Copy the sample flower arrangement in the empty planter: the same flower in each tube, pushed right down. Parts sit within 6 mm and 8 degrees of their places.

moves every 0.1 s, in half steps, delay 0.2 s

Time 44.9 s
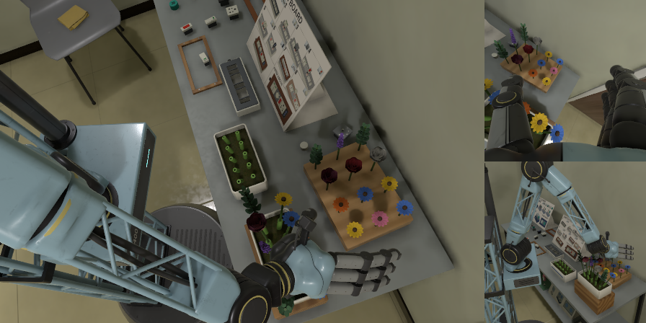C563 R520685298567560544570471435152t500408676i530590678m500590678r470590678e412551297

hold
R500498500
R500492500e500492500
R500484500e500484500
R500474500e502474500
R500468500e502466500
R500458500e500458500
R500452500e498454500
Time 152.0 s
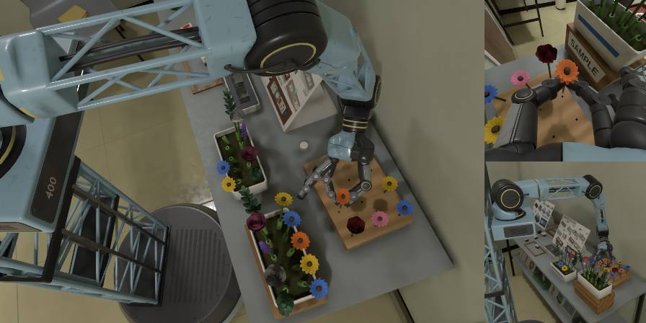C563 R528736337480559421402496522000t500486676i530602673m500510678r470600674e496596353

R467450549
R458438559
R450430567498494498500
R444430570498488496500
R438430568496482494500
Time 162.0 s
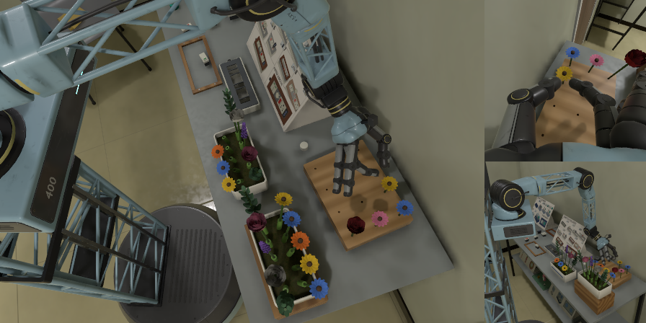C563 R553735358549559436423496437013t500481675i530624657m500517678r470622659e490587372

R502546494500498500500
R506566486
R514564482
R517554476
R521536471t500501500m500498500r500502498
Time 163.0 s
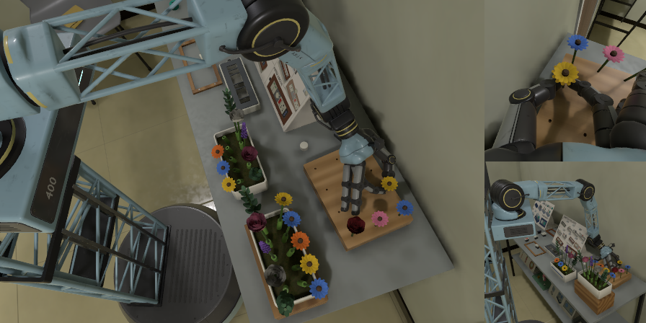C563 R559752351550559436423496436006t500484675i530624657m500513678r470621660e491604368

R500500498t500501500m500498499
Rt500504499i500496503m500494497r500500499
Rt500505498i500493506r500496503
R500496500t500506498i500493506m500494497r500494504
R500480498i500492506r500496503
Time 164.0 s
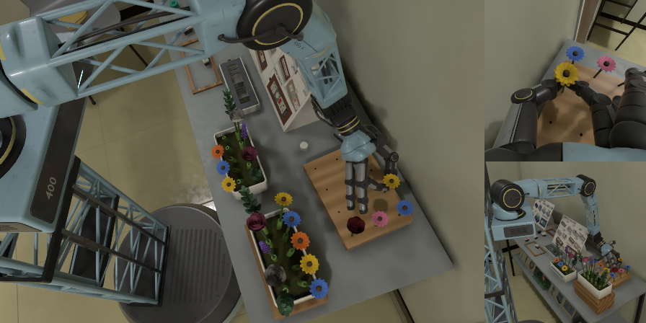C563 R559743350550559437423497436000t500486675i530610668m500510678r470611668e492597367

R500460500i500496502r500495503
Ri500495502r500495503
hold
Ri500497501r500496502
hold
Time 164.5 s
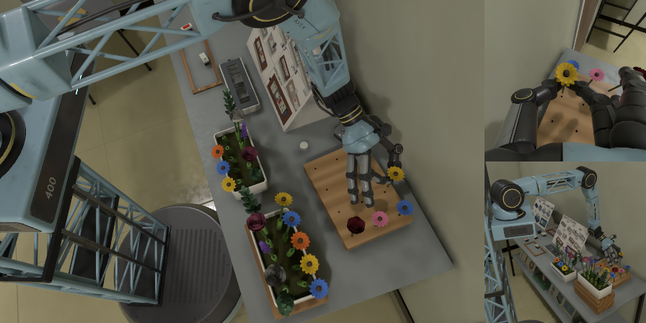C563 R559733350550559437423496436000t500486675i530602673m500509677r470606671e492585366

R490492506
R470482517500500498500r500496502
R447470529498500496500e485464534
R423460542498502494500e477454549
R411450550498502492500
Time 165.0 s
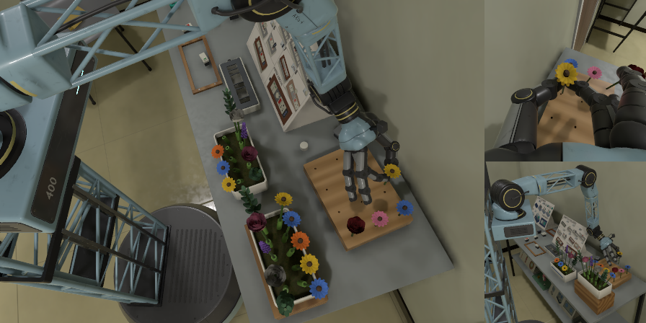C563 R556731352551559437423497436000t500486675i530600673m500509677r470602673e492583368

R405448551498502490500
R403448551496502490500
R403448551496502490500
R401448551496502488500
R401450549496502486500
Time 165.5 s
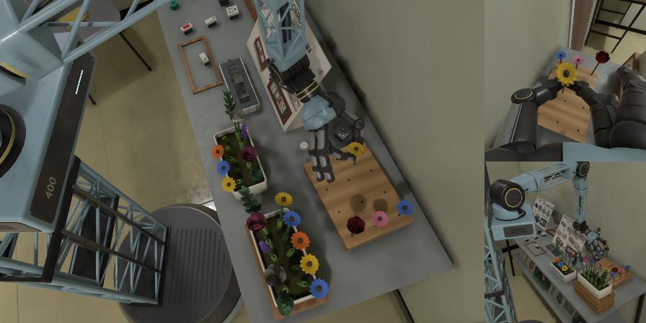C563 R533719364555554436423502436000t500486675i530600673m500509677r470600674e485571380

R399452549496502486500
R401452549496502488500
R399452549498504488500
R399454549498504486500
R397456547496502486500
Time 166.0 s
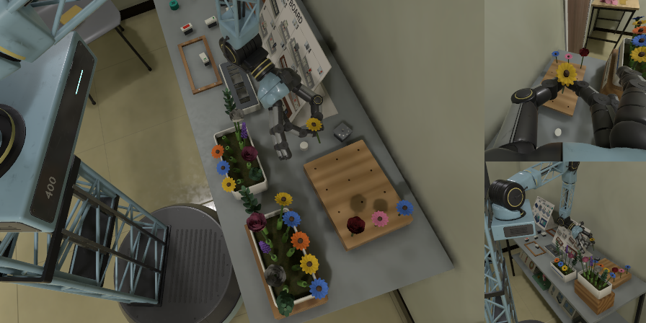C563 R509706376560547435424509436000t500486675i530600673m500509677r470600674e475562394

R397460545496502488500
R397462543498502490500
R395464543498502490500
R389470541498502490500
R387478541498502490500
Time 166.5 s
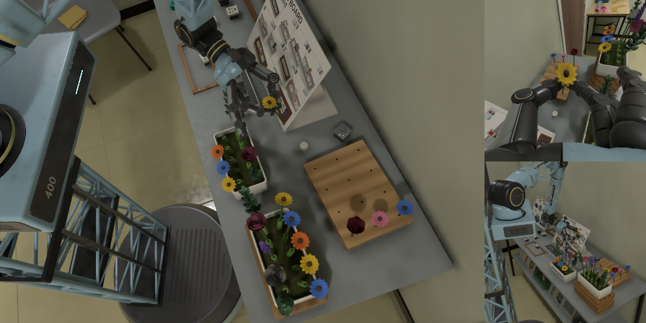C563 R483695387564540434424516437000t500486675i530600673m500509677r470600674e463558408

R385492535
R387510527498502496500
R392534517
R404562507
R422584496
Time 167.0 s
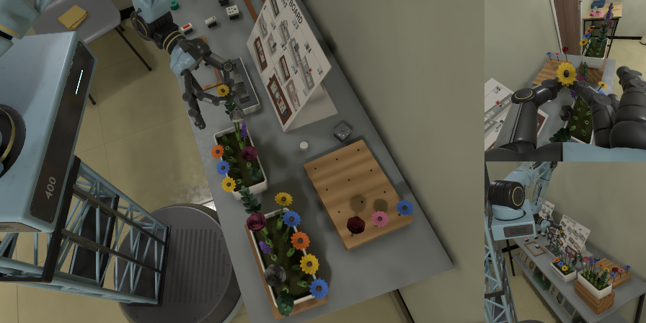C563 R455693396566536434425520437000t500486675i530600673m500509677r470600674e449560421

R442600484
R459606479
R473608477
R483594480
R492572482
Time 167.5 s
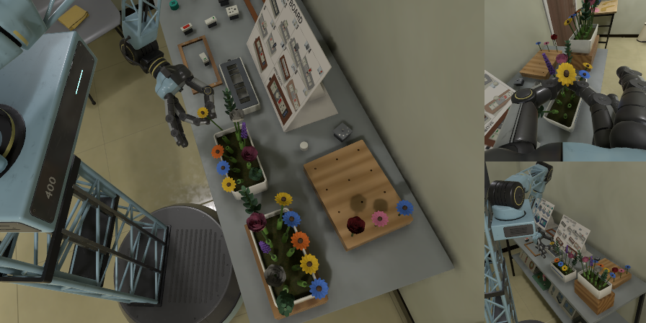C563 R439716393565534433425520437000t500486675i530600673m500509677r470600674e439583431

R496544488
R498520494
hold
hold
hold
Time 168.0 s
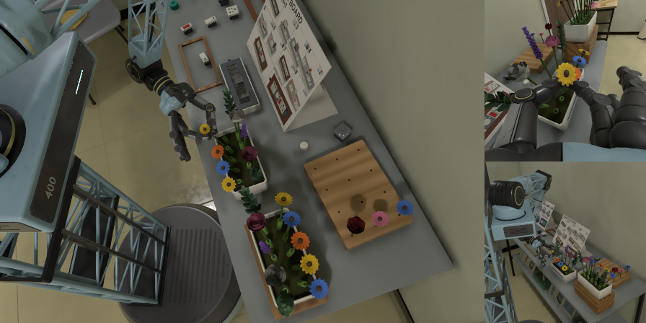C563 R437729391565535433425520437000t500486675i530600673m500509677r470600674e436598432

R502512504
R502524506
R504530506m500495498
R504526504
R506522500
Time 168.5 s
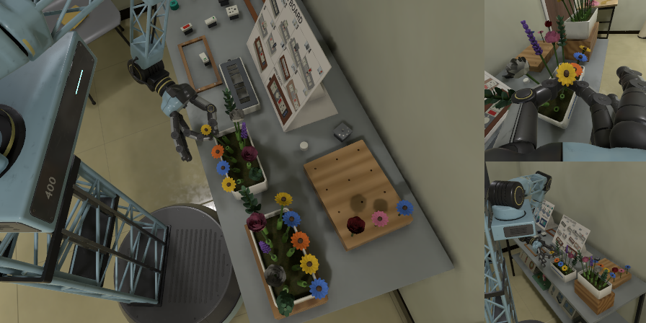C563 R437732391565535433425519437000t500486675i530600673m500509677r470600674e436600431

R506518498
R506516498
R506514500
hold
hold
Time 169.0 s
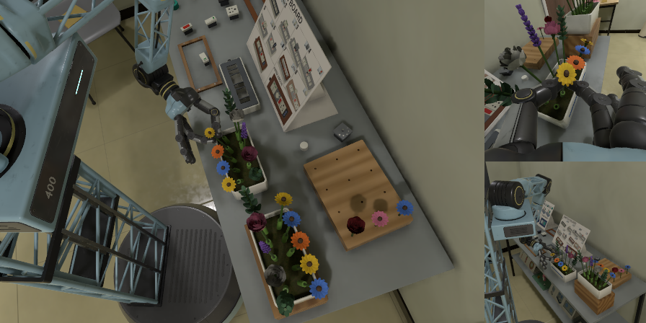C563 R439737392565535433425519437000t500486675i530600673m500509677r470600674e436605431

R500500498
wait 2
R504510498
R508520498
R510526498
R508524500t500503499m500496499
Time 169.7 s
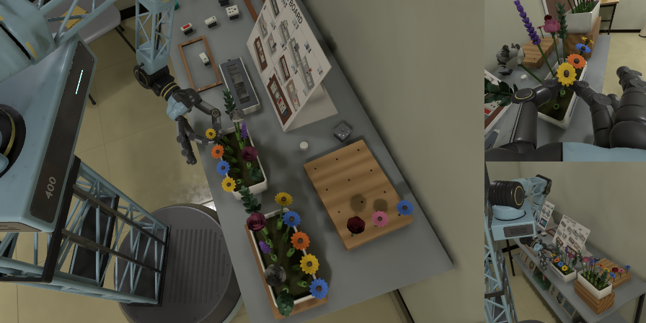C563 R440738392565535433425519437000t500486675i530600673m500509677r470600674e436606431

Rt500501500m500499500
R500502500t500499500m500501500
hold
Rt500499500
Rt500498500m500501500
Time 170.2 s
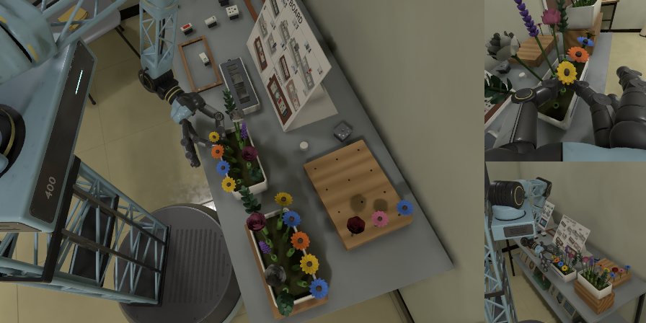C563 R441743391565535433425520437001t500486675i530600673m500510678r470600674e435610430

Rt500496500m500503500
Rt500496500m500504500
Ri500508496m500504500r500508495
Ri500516490m500503500r500516490
Ri500518488m500502500r500518488
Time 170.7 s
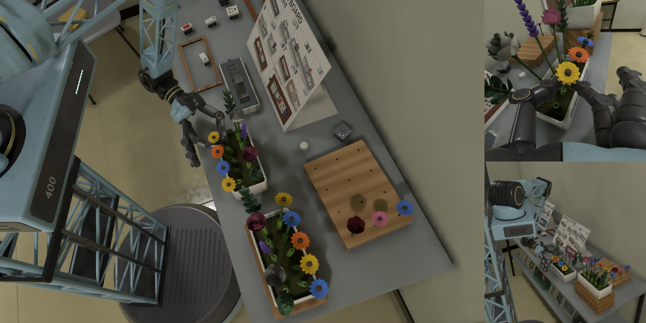C563 R441743391565535433425519437008t500482676i530600673m500514678r470600674e436610430

Ri500515490m500502500r500515490
Ri500510493r500509493
R490500508i500505496r500505495
R481498523i500502498r500503497
R469498537i500503497
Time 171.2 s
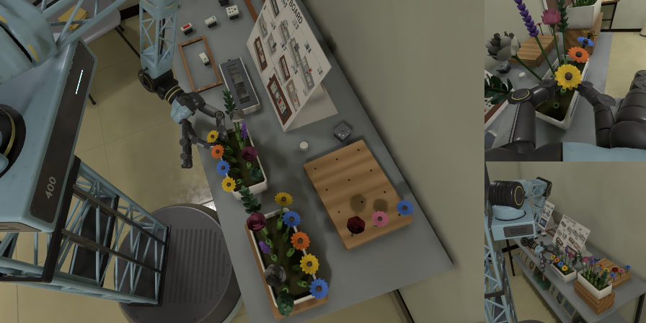C563 R441743391565535433425519437012t500481676i530623658m500517678r470622659e436610430

R463498545
R457492549
R451482553
R453470547
R457464539
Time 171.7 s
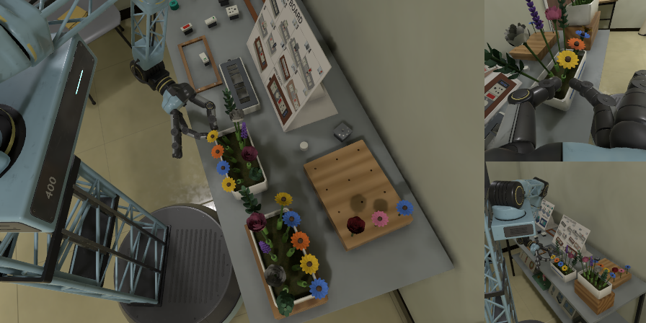C563 R432741402565535433425519437013t500481676i530622659m500517678r470624657e430611433

R482460518
R508458500
R537446481
R555430470
R569420462500502500500
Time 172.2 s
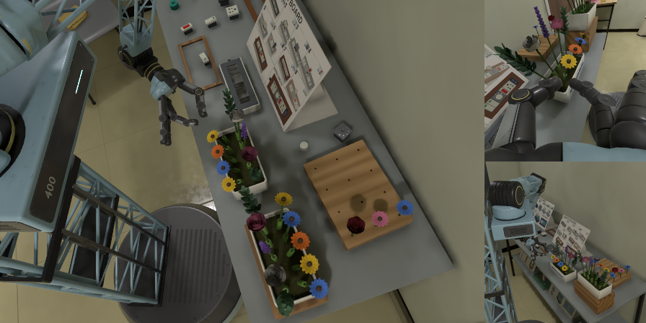C563 R427732407565535433425519437013t500481676i530622659m500517678r470624657e427604436

R577418458500506502500
R583422456500510504500
R587428454500514504500
R591436450500518506500
R593442447500522508500
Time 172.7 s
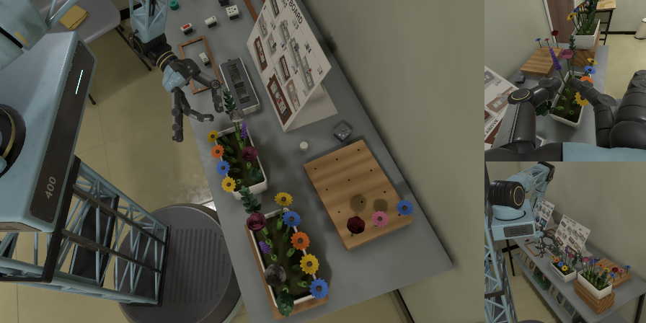C563 R446713398562537431422518440013t500481676i530622659m500517678r470624657e442583429

R598452443502524508500
R600464441502526508500e585442406
R602476437504526510500
R604486437504528510500
R604496435506528510500
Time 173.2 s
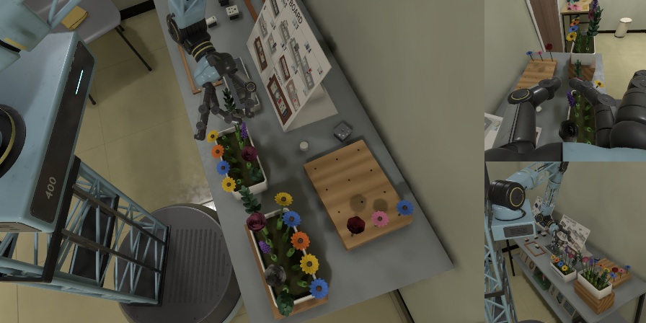C563 R469701384544542421411513457013t500481676i530622659m500517678r470624657e463564410

R602508433506528510500
R600518431508528510500
R600526431508528510500
R598534433510528508500
R594540433510528508500
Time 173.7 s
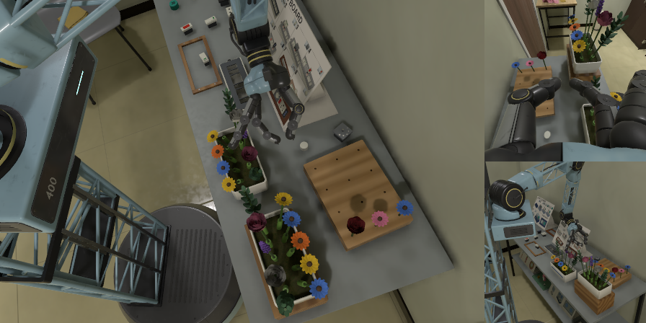C563 R495702367520550415402506481013t500481676i530622659m500517678r470624657e480560386

R592544433510526506500
R590548432510524506500
R588552434510524504500
R588556434510522504500
R582556436508518504500
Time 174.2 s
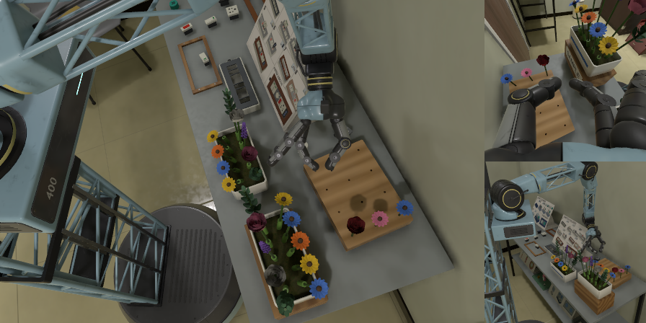C563 R518713351495557418400500505013t500481676i530622659m500517678r470624657e492570364

R578554438506514502500
R563546450506510500500
R547536463504506500500
R527522479
R512510492502500498500
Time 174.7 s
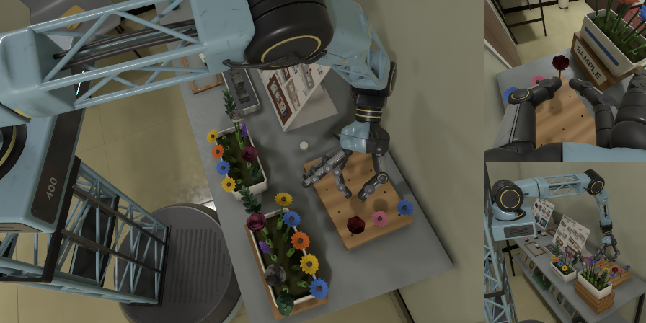C563 R536726337481561423402496521013t500481676i530622659m500517678r470624657e497588349

hold
hold
hold
R498516494
R496534486
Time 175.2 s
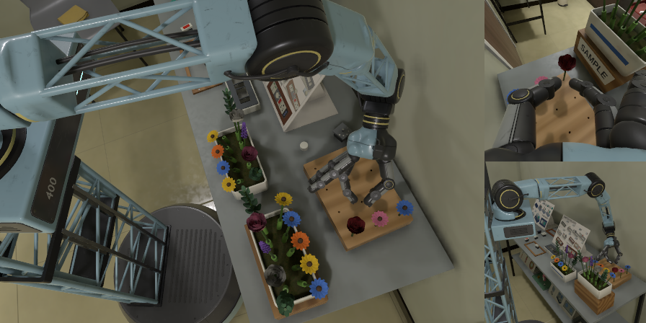C563 R539728335481562424402496521013t500481676i530622659m500517678r470624657e498592347

R491550474
R493552470
R489550464
R491542462
R489530460
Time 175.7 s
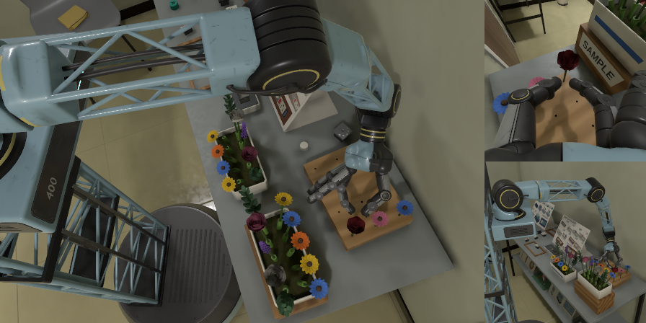C563 R538738330481561424402496521013t500481676i530622659m500517678r470624657e498599345

R491520464t500501500i500503498m500499500
R491512468t500504500m500496500
R493510474
R496504484t500504500m500496500
Rt500504500m500496500
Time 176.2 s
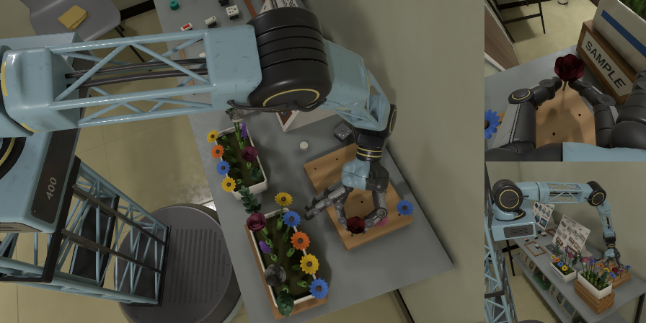C563 R535744321481562424402496521009t500483676i530624658m500515678r470624657e498603341

Rt500504500m500496500
Rt500499500m500499500
Rt500502499i500498502m500495498r500498502
R500490500t500504498i500493506m500493496r500494505
R500472500i500493506m500494497r500493506
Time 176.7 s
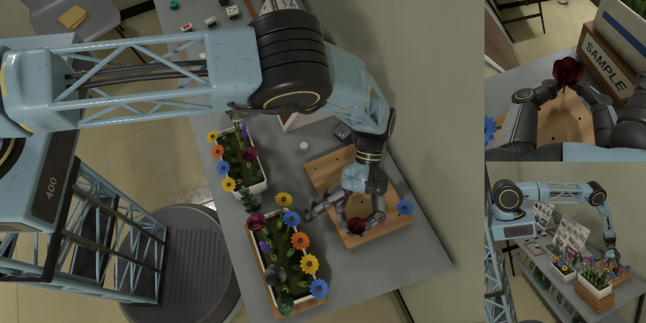C563 R535744320481562424402496521003t500485676i530624657m500512678r470624657e498603340

R500450500t500505498i500492506m500494498r500492506
R500434500i500492506r500492506
R500430500i500492506r500492506
R500430500i500492505r500492505
R500448498i500492505r500492505
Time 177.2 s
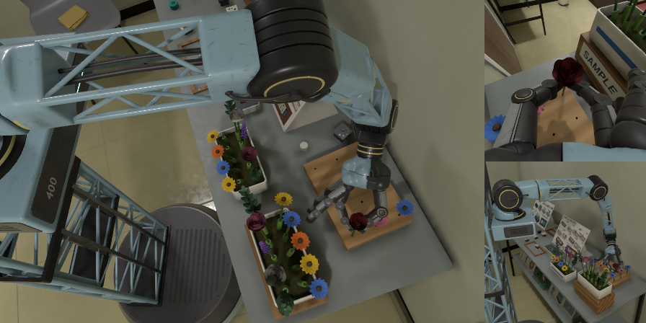C563 R535734320482562424402497521001t500486675i530614666m500511678r470614666e499594339

R500472498i500493504r500492505
Ri500493504r500493504
hold
hold
R502494516498492500500
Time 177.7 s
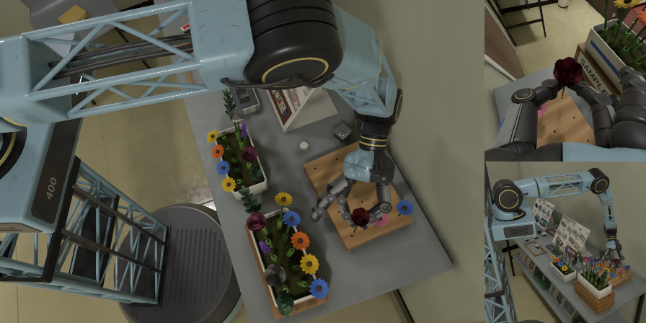C563 R535726320481562424402496521001t500486675i530602673m500511678r470602673e499584337

R505486530498484500500
R505482542500476500500
R503480540500472500500
R503482540500468500500
R501482540500466500500
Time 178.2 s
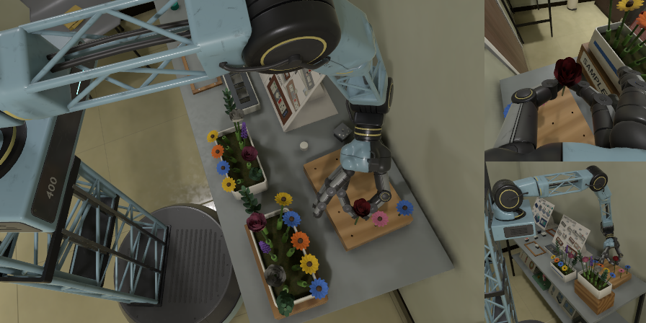C563 R536723326491562422400496509001t500486675i530601674m500511678r470601673e499581342

R499484544500464500500
R499482542500462500500
R499486540500462500500
R499488538500462500500
R497492536500462500500e483470544
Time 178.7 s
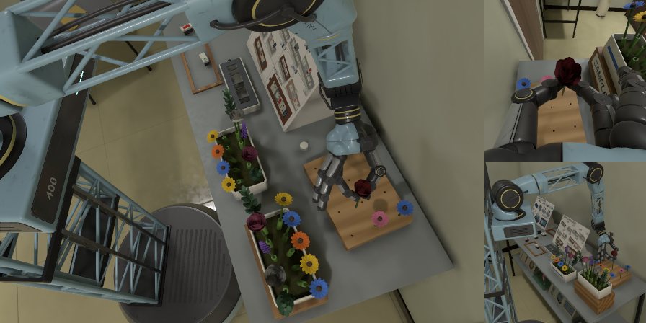C563 R537719337517561423403496475001t500487675i530601674m500510678r470601673e495571354

R497492536500462500500
R497496538500460500500
R497500538500462500500
R497506538500462500500
R495510536500462500500
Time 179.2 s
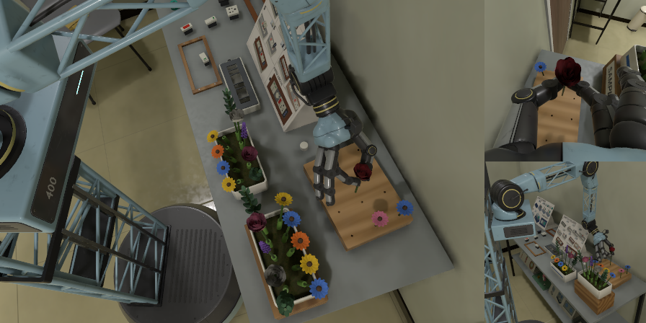C563 R537717345540561432415496447001t500487675i530600674m500510678r470601673e492565362

R495518536502460500500
R495524538502460500500
R497532534500462500500
R497536530500466498500
R499536520502474498500
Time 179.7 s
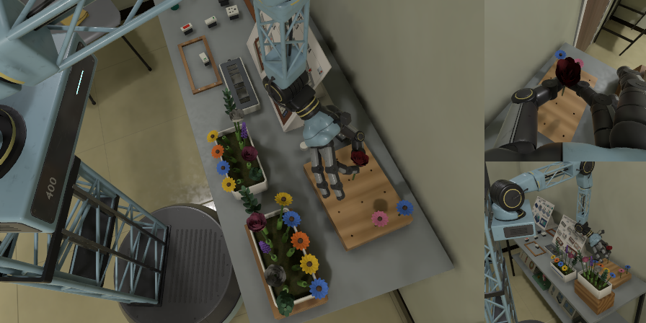C563 R537721355560562449437496422000t500487675i530600674m500510677r470601673e489565370

R498532510502480500500
R500520502
R500508500
hold
hold
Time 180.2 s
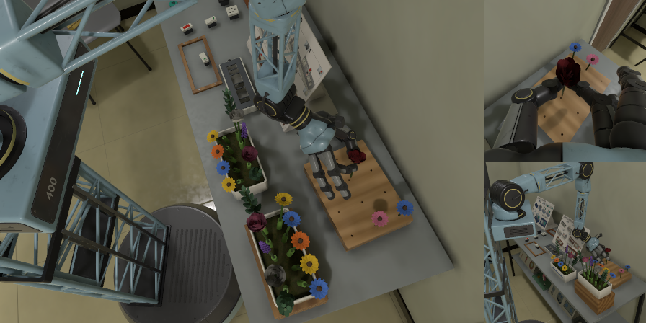C563 R537729359568561460452497412000t500487675i530600674m500510677r470601673e489571373

R498516502500498500500
R496530506
R496536506
R500530504
R498526498
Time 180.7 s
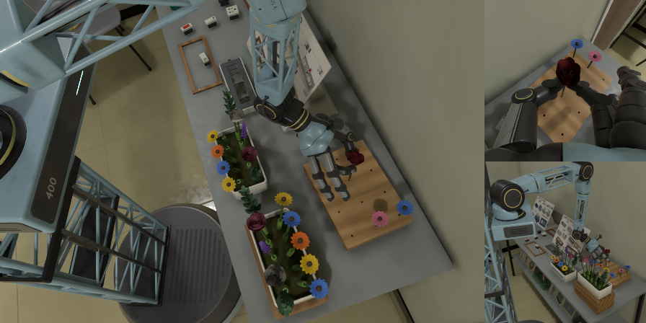C563 R536733360568562461453497412000t500487675i530600674m500510677r470601673e489575373

R500520498
R500510500
hold
hold
R500500500
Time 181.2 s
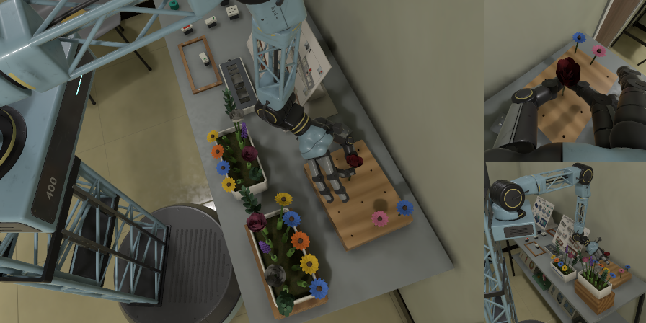C563 R536738360568561461452497412000t500487675i530600674m500510677r470601673e489580374

hold
R500506500
R500514498
R500524498
R500526500
R500526500
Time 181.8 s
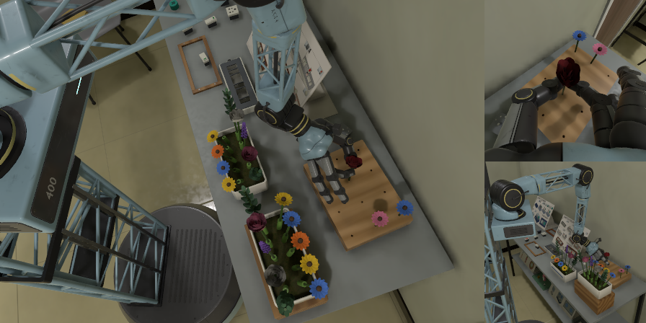C563 R536740360568562461452497412000t500487675i530600674m500510677r470601673e489582374

R498524500
R500518500t500502499m500497499e496516508
Rt500499500m500499500
R500500500m500501500
Rt500499500
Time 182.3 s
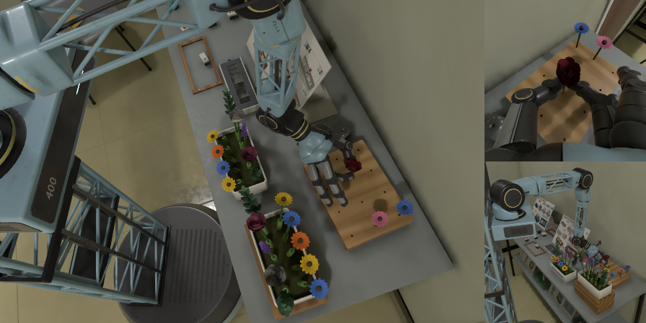C563 R536745361569561461452497412001t500486675i530600674m500510678r470601673e489588375

R500500498t500499500m500502500
Rt500498500
Rt500496500m500504500
Rt500497500i500504498r500504498
Ri500514491m500503500r500514492
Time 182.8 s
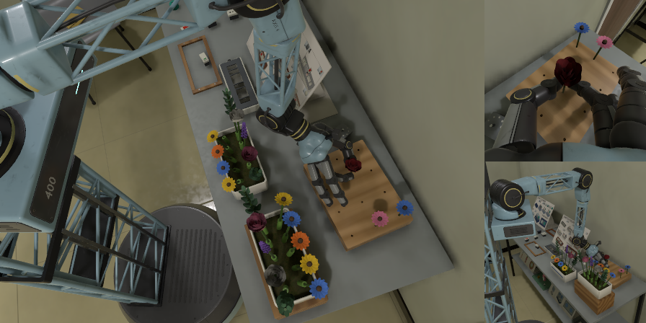C563 R536745360568561461452497412005t500484675i530600674m500513678r470601673e489588375

Rt500499500i500516490m500502500r500518488
Rt500499500i500516489r500515489
R496498502i500511491r500511492
R484492508i500507494r500507495
R472484517
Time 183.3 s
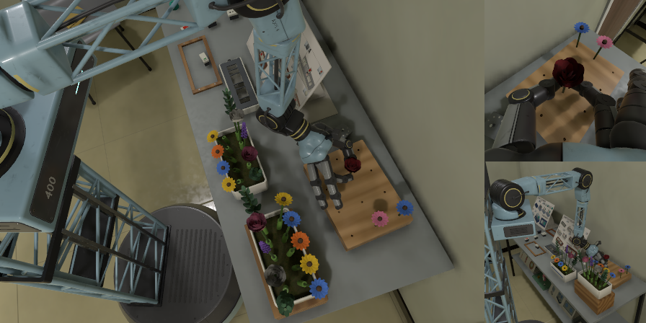C563 R536745360568562461452497412011t500481676i530619662m500516678r470619662e489588375

R463476521i500503498r500501499
R461468523r500501499
R461454523
R463444521r500503497
R470442517
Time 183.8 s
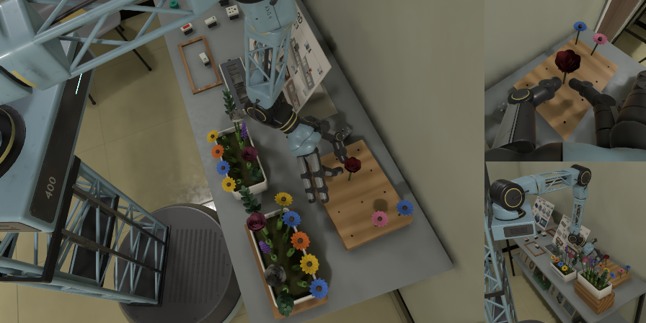C563 R527738365568562461453497412012t500481676i530625657m500517678r470623659e487581379

R482450510500502500500
R508460500500506500500r500504497
R534468487498514498500
R559474472498524498500r500502498
R575476464498532498500
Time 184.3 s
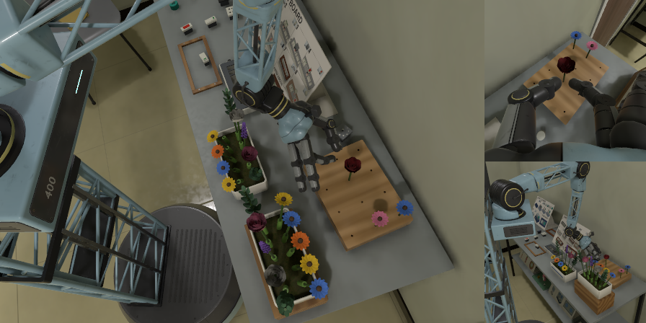C563 R525727367568562460451497413012t500481676i530625657m500517678r470624658e486571379

R581482460500536500500
R575492462500538500500
R571502460498538500500
R569512460498538498500
R571520458498538498500
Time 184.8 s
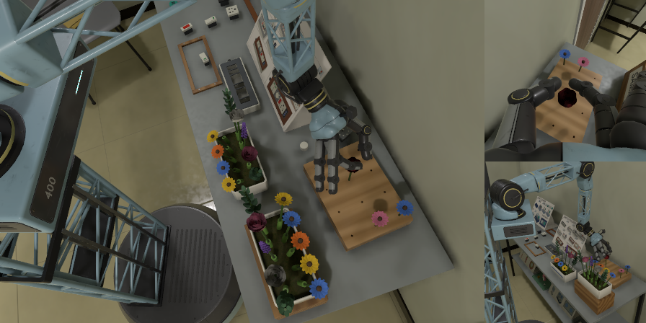C563 R544723357552560439426496433012t500481676i530625657m500517678r470625657e490571369

R571528456498536498500
R567534456498534500500
R561538458498530500500
R547536467500520498500
R531528477500512498500
